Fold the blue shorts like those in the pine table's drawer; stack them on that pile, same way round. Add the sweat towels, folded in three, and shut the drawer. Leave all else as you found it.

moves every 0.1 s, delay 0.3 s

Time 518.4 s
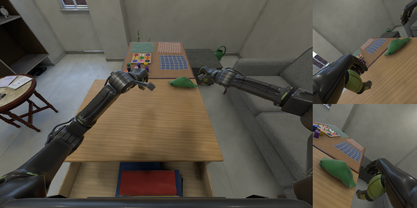C550 R570616397494591540499460592060t515509624i521584625m504584625r488585622l472587610e611562291 L484600370510593536476537410031t515476624i521430625m504430625r488430622l472428609e418602292 E500550

R503514512503498500500
R502510509503499500500
R501506506502499500500
R500503503
hold
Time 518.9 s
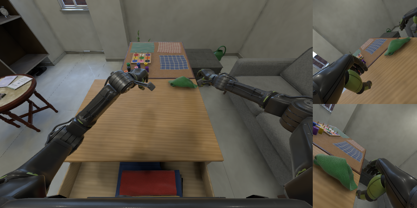C550 R572625405492589544495455589060t515509624i521584625m504584625r488585622l472587610e605569295 L484600370510593536476537410031t515476624i521430625m504430625r488430622l472428609e418602292 E500550

hold
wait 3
R500497499
hold
hold
hold
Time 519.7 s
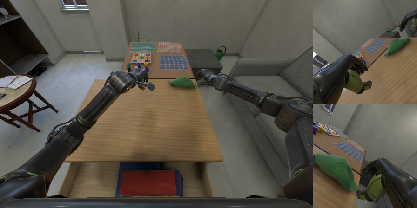C550 R573626406492589545495455589060t515509624i521584625m504584625r488585622l472587610e604570295 L484600370510593536476537410031t515476624i521430625m504430625r488430622l472428609e418602292 E500550

R499501500
R499504502
R499508504
R499510505
R499511504
R499511503
